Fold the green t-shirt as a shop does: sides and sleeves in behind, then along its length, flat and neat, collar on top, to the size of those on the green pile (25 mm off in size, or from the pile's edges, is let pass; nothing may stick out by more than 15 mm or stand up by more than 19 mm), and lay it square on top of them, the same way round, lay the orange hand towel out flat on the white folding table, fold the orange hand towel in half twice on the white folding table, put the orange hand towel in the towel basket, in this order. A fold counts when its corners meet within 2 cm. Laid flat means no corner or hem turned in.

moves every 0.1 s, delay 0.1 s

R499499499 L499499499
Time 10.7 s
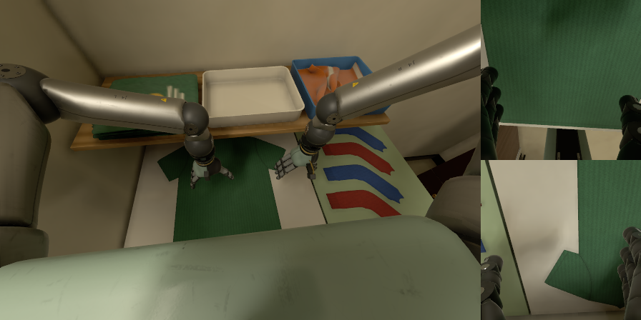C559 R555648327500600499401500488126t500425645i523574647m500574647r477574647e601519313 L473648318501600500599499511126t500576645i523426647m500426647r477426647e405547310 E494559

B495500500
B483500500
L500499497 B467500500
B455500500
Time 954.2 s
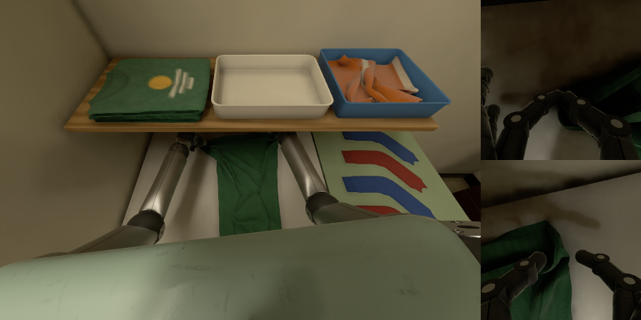C559 R551675397512588546599495484031t500475645i523602629m500524647r477602629e562627282 L443682387496586551599510491000t500507644i523422645m500496648r477422646e432627268 E494559

R502507498500502502500
R502507498500502502500
R501508498
R500508498501501501500e501500500
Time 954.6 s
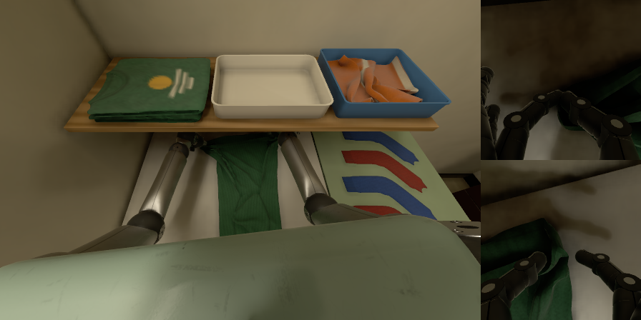C559 R551678397511589545598497482031t500475645i523602629m500524647r477602629e561627281 L443682387496586551599510491000t500507644i523422645m500496648r477422646e432627268 E494559

R500508499
R501508499500500501500
R500507499500500501500
R500506499500500501500
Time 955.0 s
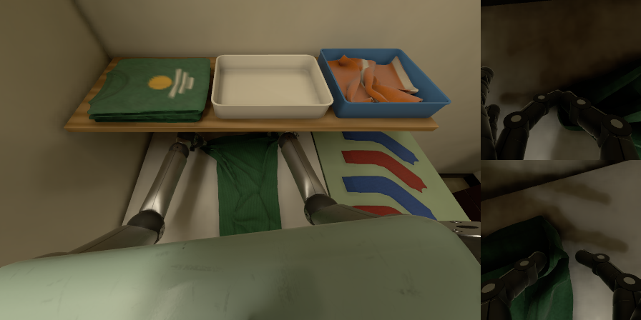C559 R551682397510588546598499481031t500475645i523602629m500524647r477602629e561627281 L443682387496586551599510491000t500507644i523422645m500496648r477422646e432627268 E494559

hold
R500500499
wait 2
Rt500504500m500496500
R500499499500500499500t500506500m500495500
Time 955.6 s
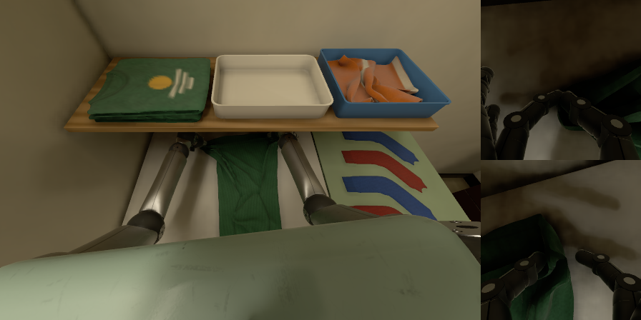C559 R551683397509589546598500481031t500475645i523602629m500524647r477602629e560627281 L443682387496586551599510491000t500507644i523422645m500496648r477422646e432627268 E494559

Rm500495500
R500499499500500499500t500506500m500494500
R500499499500500499500t500506500m500495500
R500499499500500499500t500506500m500494500
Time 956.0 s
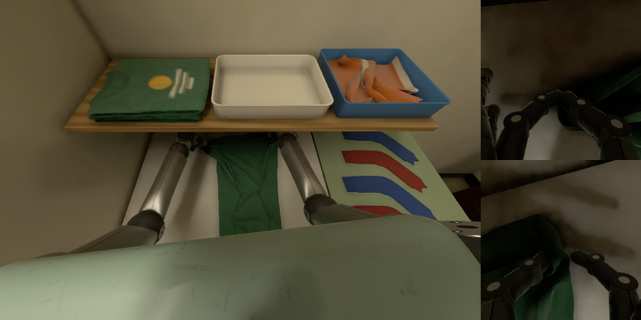C559 R551683397510588545598498481019t500481645i523602629m500518647r477602629e561627281 L443682387496586551599510491000t500507644i523422645m500496648r477422646e432627268 E494559

R500499499500500499500t500506500m500494500
R500498499500500498500t500506500m500494500
Rt500506500m500494500
R500499499500500499500t500506500m500494500
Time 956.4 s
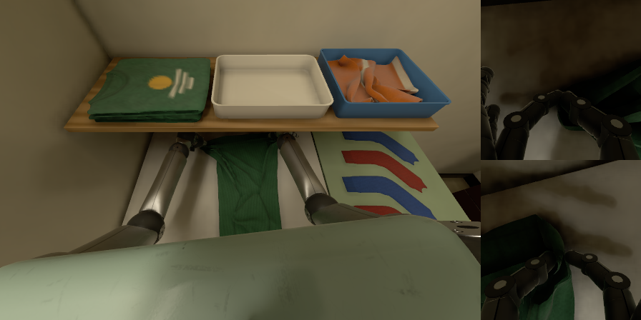C559 R551683396512588545598496481007t500487645i523602629m500511647r477602629e561627281 L443682387496586551599510491000t500507644i523422645m500496648r477422646e432627268 E494559

R500499499500500499500t500506499m500494499
Rt500506499m500493499
Rt500507499m500492499
Rt500508497m500489495r500500501
Rt500521489i500496504m500469482r500497503
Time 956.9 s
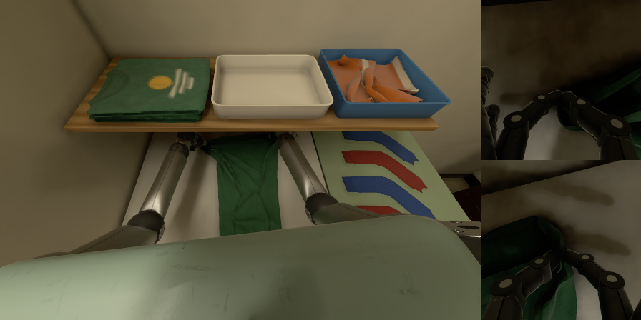C559 R551683396513588545598495481001t500490647i523602629m500509649r477602629e562627282 L443682387496586551599510491000t500507644i523422645m500496648r477422646e432627268 E494559

Rt500532479i500494505m500455465r500494505
Rt500535476i500494505m500451459r500494505
Ri500494505r500494505
Ri500494505m500451460r500494505
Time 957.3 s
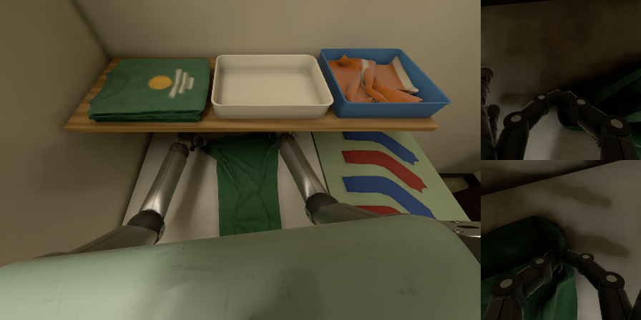C559 R551683396513588545598495481000t500491646i523597634m500509648r477597634e562627282 L443682387496586551599510491000t500507644i523422645m500496648r477422646e432627268 E494559

Ri500493505r500493505
Rr500493505
Rr500493504
Ri500495503r500494504
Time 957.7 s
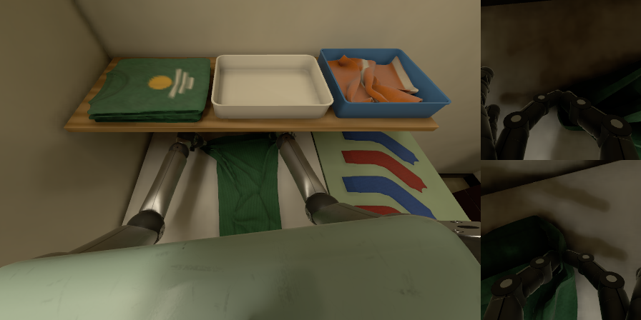C559 R551683396513588545598495481000t500491646i523589639m500509648r477589640e562627282 L443682387496586551599510491000t500507644i523422645m500496648r477422646e432627268 E494559

R500497501501498499500i500494503r500495503 L500497499
R501495502501496498500r500495503 L499496498500499500500
R501494502502496498500i500496502r500497501 L499495497501499500500
R501493502502496499500i500495502r500498501 L499494497
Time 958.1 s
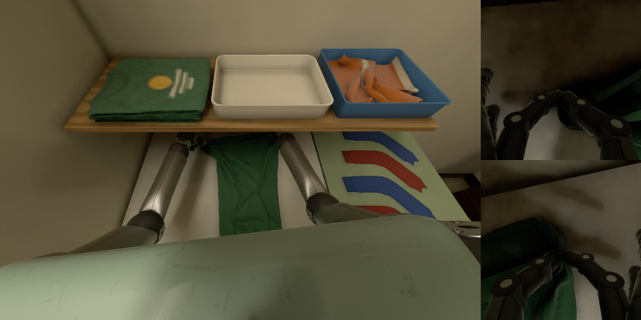C559 R552682397513587547599493485000t500491646i523583643m500509648r477583643e563627282 L442681387495586551599510492000t500507644i523422645m500496648r477422646e432627267 E494559

R501493502502495499500i500495502r500498501 L499494498501499500500
R502493503502494498500r500497501 L499494498
R502493503502494498500i500497501r500498501 L499494497501499500500
R502492503502494498500r500498501 L499493497502499500500
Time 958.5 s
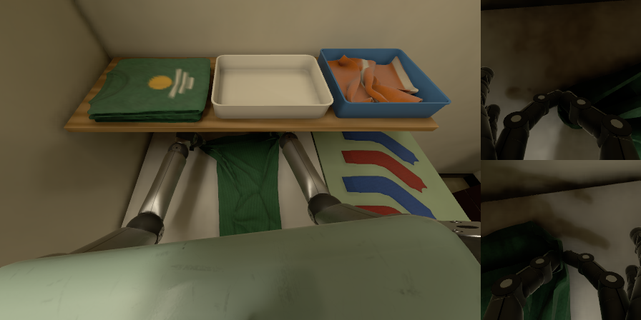C559 R552679399511586550599491493000t500491646i523579644m500509648r477580644e564627281 L442678386495585552599510493000t500507644i523422645m500496648r477422646e431627266 E494559

R502492502502494498500r500498501 L499493497502499500500
R502493502503494499500 L499493498502498500500
R502493503503494500500r500499500 L499493498
R502492503502494500500r500499500 L499494497502499500500
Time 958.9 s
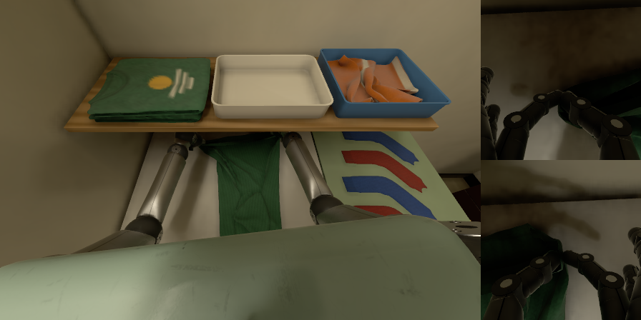C559 R553676401508584554599489501000t500491646i523578645m500509648r477578645e565627280 L442676386494584554599510495000t500507644i523422645m500496648r477422646e431628265 E494559

R502492502502494500500 L499494497503499500500
R501493501503494500500 L500494497
R501494501503494500500 L500494498502499500500
R502495502502495500500 L499494498
